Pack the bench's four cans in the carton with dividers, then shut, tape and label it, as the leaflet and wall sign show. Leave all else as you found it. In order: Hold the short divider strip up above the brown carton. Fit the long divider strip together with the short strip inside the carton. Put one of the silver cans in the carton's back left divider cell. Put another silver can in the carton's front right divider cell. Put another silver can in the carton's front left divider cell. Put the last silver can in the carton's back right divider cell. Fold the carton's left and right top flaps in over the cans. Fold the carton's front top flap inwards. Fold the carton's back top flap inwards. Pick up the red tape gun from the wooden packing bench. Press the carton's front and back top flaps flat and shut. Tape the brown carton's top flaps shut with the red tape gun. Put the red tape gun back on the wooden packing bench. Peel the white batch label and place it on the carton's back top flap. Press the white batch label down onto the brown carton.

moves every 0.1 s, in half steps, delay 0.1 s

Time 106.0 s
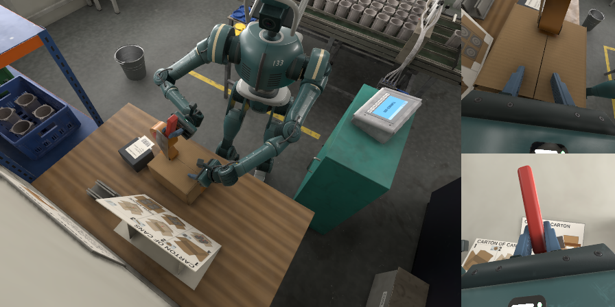C559 R449687388463447424424469558022e427719491 L472741376435564540552500585050e564700402

R498508499
R501508498 L503498497
R520512483505500504500 L519482485
R540516467508500507500 L545466472
R554518456510500509500 L579466464
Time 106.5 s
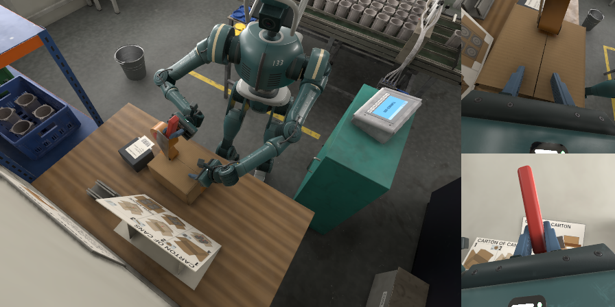C559 R450687386464447423425467557022e427720490 L473740374435564540552500585050e566700401

R561520454512500510500 L608474465
R561520454512500510500 L627482465
R561522454512500508500 L639486465
R561522452510500507500 L643488466
R561522452510500509500e537508449 L643488466
